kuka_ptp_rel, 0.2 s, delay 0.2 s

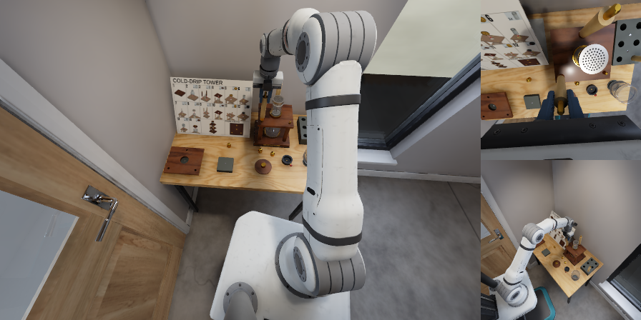R joints -23 40 81 0 59 12, 632 242 297, 0 0 -100, 20 -98 0, 21. Torso joints 548. Camera -11 169 844, 50 14 -86, 27 -96 0

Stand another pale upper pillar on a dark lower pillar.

PTP_REL {A1 0.04, A2 0.31, A3 0.14, A4 0.01, A5 -0.45, A6 -0.04}
GRIP(16.2)
